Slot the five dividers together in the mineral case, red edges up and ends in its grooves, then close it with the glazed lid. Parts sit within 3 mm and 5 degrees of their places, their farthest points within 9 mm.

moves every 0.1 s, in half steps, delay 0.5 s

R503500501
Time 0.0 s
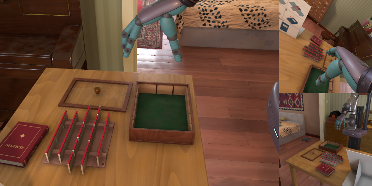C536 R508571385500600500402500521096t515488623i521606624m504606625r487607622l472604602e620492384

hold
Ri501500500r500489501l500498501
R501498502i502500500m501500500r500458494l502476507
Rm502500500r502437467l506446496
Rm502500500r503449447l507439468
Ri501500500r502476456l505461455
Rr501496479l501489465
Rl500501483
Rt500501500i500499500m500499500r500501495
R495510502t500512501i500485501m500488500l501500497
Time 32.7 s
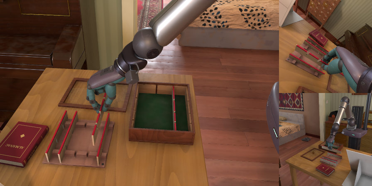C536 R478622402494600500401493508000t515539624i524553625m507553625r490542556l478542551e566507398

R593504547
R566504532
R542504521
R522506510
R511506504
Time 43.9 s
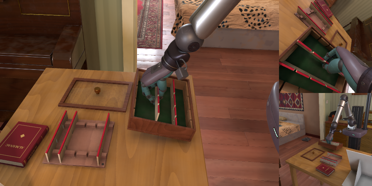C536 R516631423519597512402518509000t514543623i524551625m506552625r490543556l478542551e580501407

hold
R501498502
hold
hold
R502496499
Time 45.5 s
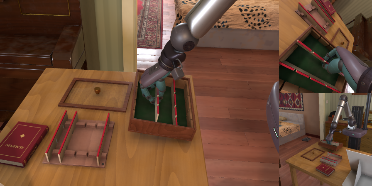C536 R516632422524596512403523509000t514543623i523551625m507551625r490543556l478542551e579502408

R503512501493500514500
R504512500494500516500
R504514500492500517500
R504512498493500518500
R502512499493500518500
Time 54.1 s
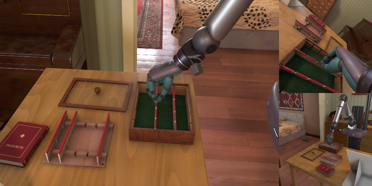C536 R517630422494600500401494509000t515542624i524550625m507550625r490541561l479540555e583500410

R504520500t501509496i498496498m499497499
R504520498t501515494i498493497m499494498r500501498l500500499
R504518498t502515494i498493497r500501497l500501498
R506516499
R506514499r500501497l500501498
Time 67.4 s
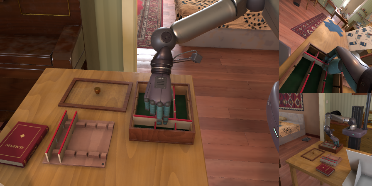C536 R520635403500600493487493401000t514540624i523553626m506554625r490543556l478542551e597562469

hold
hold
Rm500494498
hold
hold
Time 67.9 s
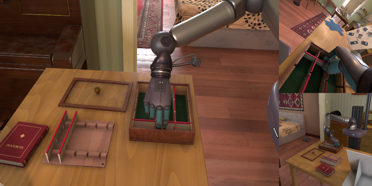C536 R520638403500600493487493401000t514540624i523553626m506554625r490543556l478542551e596563469

R502508499t501508497i499495498m500497498
R502504499t500501500i500499500m500499500
R502502499t500498500i500502500m500502500
R502496499t500496500i500504500m500504500
R502476499t500494500i501511501m500506500r500499502l500499501e507496501
R499452498500502500500t501494500i500508499m500506500l500498504
R485442496500510500500t501497500i500504499m500503500r500498506l500499503
R462446493500522500500i500499499r500499504l501499505
R429462488500542500500
R401474484501556502500r500500502l500500503
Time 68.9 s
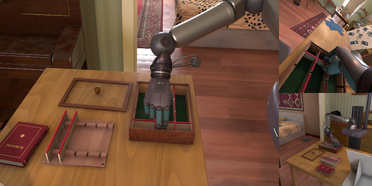C536 R520639403500600493487493401003t514537624i523555626m506556625r490543556l478542551e596563469

R385486483501566502500r500500502l500500502
R378492481501570502500l500500502
R376496482501572502500r500500502
R376498482501572502500r500500502e414424429
R375498483503574501500e408416409
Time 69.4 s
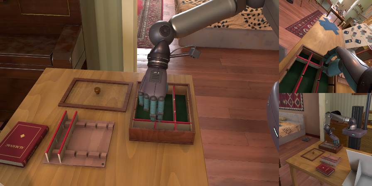C536 R514629402500600493476494403014t515533624i523562625m506561625r490541562l479540556e595558468

R375498483503574501500r500499501l501499501e399410385
R374498481501572502500r500499501e396406358
R374498481502572504500e394414333
R375496483502572504500
R377492484503572503500
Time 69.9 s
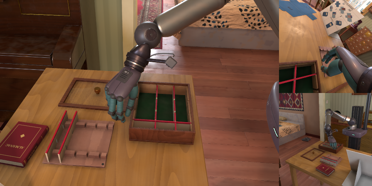C536 R488628399497600495433495426014t515533624i523561625m506561625r490541565l478540559e580544458

R389492486503564503500
R407492488503552503500
R435498491503536503500
R461502495502524504500
R479506498
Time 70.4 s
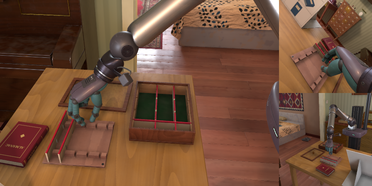C536 R462629395497600497405496470014t515533624i523561625m506561625r490540566l479539560e558528430

R494506501501506502500
hold
hold
R503500501
hold
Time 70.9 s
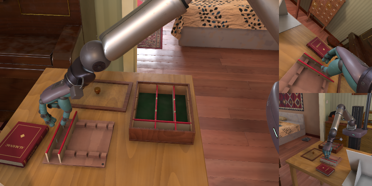C536 R444629393495600500400495505014t515533624i523561625m506561625r490540566l479539560e546526402

hold
hold
hold
R502498504
hold
hold
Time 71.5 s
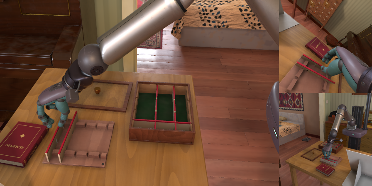C536 R443630392495600501400495508014t515533624i523561625m506561625r490540566l479539560e545527399

hold
R502502505
R501506506
R501514508
R501520506500502500500
R502528504
R503532501
R503530501500500500500
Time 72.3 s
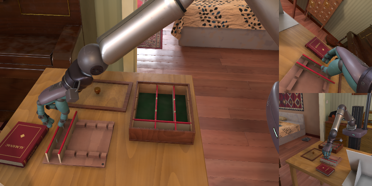C536 R442630393495600501400495508014t515533624i523561625m506561625r490540566l479539560e544527399

R503526501
R503518501
R503512501t500504500i500495500m500496500
hold
Ri500495500m500496501
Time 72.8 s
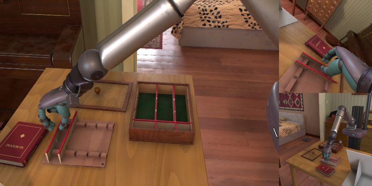C536 R442635394495600501400495509014t515533624i523561625m506561625r490540566l479539560e543530399

R501496502t500504500i500494499m500496500
Ri500495500m500495500
Rt500503500i500495500m500495500
Rt499500500i500499500m500498500
Rt500506498i499497498m500499498r500500499l500500499
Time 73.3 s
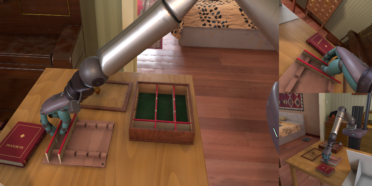C536 R442639394495600501400495508008t515535624i523558626m506559625r490540566l479539560e541532398

Rt501513495i498495497m500496497r500500497l500500497
Rt502517494i498493497m500495497
Rr500500497l501500497
R503488501t502514495i499492497m499494497r500500497l501501497
R503468501m499493497r500500497
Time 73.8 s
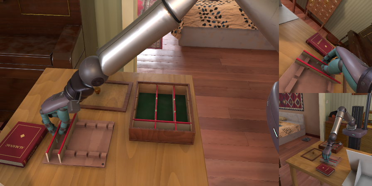C536 R442638394495600501400495508002t515537625i524553626m506554626r490540566l479539560e541532398

R503446501i498492497r500500497l500500498
R503430501r500500497l500500498
R514430502500506500500
R532440508500516500500
R561456515500532500500r499501498l500501498
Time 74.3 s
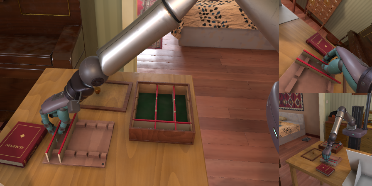C536 R442638394495600501400495508000t515539624i524554625m506554625r490540562l479539556e541532398

R591472523500550500500
R614482531500564500500
R627488536500572500500r500502499l500501499
R631490539501576502500e557472361
R631494539501576502500e553484378
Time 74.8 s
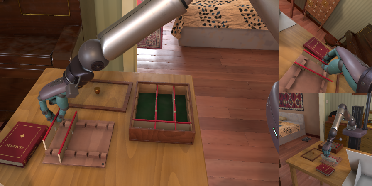C536 R444626394495600501401495512000t515539624i523553625m506554625r491540558l479540553e547524398

R631496539503576501500e551492397
R632498538503576501500e548496415
R632498538503576501500
R632498538502576499500
R632498538502576499500
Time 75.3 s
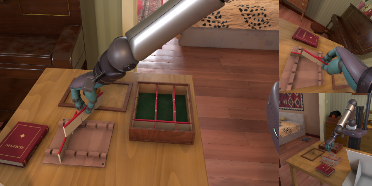C536 R466622400496600502415495552000t515539624i523553625m506554625r490542556l478541551e558513371

R632500536502574499500
R624502533502570499500
R607502529501560497500
R582504523501546497500
R556504517501532497500
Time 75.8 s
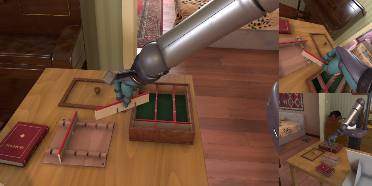C536 R494622408496600505455493589000t515539624i523553625m506554625r490542556l478541551e568511354

R533504510501518497500
R518504505
R508504503
R503504501500502500500
R503504501
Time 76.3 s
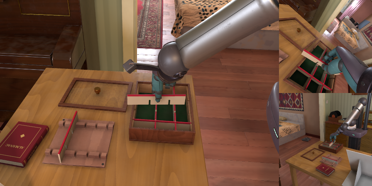C536 R518622414499600507501493600000t515539624i523553625m506554625r490542556l478541551e573510349

R503504501
hold
hold
R501500502
hold
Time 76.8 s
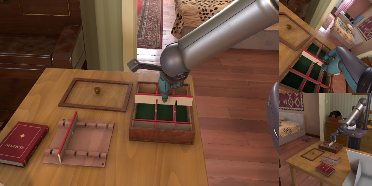C536 R522623415501600507509492599000t515539624i523553625m506554625r490542556l478541551e573511349

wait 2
R504508498501498497500
R503514497500496496500
R503518497
R502516499501498497500
R501512502
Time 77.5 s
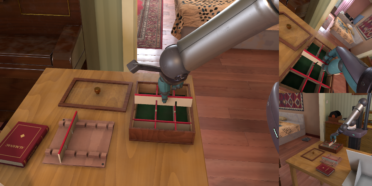C536 R522624415501600508509492599000t515539624i523553625m506554625r490542556l478541551e572511348

R498508501
R498504501
R498504501499500503500t501513495r500501500
R501504502500500504500
R503506501501500506500
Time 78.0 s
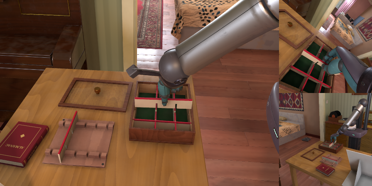C536 R522627415503600508507492599000t515539624i523553625m506554625r490542556l478541551e570513347

R505510502501500506500
R505512502
R504512500
R503510501
R503508501
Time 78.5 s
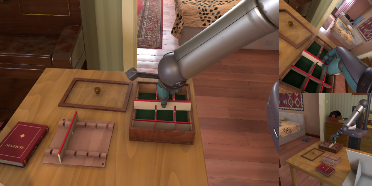C536 R521628415502600508507492599000t515539624i523553625m506553625r490543556l478541551e569514347

R503508501
hold
hold
hold
R503502501
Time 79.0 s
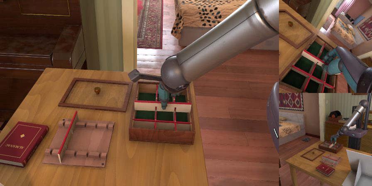C536 R521630415500600509508491599000t515539624i523553625m506553625r490543556l478541551e568515345

R503498501
R503492501501500502500
R503488501
R503486501
R502486499
R502490499500502500500
R502498499
R500506500
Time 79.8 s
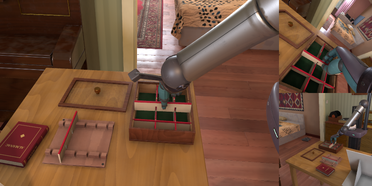C536 R521630415499600509508491599000t515539624i523553625m506553625r490543556l478541551e569515345

R503510501500502500500
R503510501
R503506501
R503508501499500503500
R503512501
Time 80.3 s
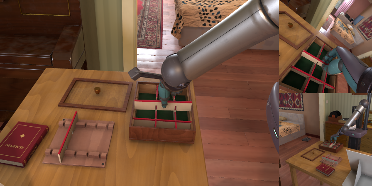C536 R521628415499600509509491599000t515539624i523553625m506553625r490543556l478541551e570514345

R503514501
R503514501
hold
hold
hold
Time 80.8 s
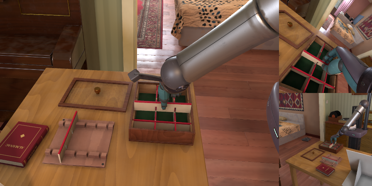C536 R521630415498600509509491599000t515539624i523553625m506553625r490543556l478541551e569516345

hold
R504504500501500502500
R504504498500500504500
R505506498501500506500
R505506498501500506500
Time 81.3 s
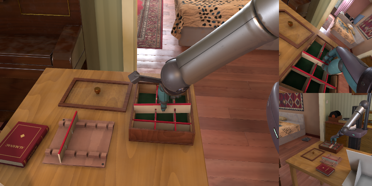C536 R521631415498600509509491599000t515539624i523553625m506553625r490543556l478541551e568517344

hold
R504506498500500504500
R503506497
hold
hold
R504506498
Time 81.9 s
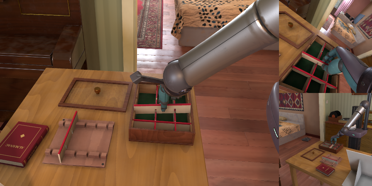C536 R521632414495599509510491599000t515539624i523553625m506553624r490543556l478541551e568517343

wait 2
R504504500t501506498i499496498m500497499
Rt500499500i500499500m500499500
R505502502t500498500i500502500m500502500
R507500501t500496500i500504500m500504500
R517500499499500498500t500496500i500505500m500504500
R530498498500500496500m500503500e510488502
R545498498499500494500i500504500m500503500r500498503l500500503e516486502
R554500498501500493500r500497504l500499503e520486500
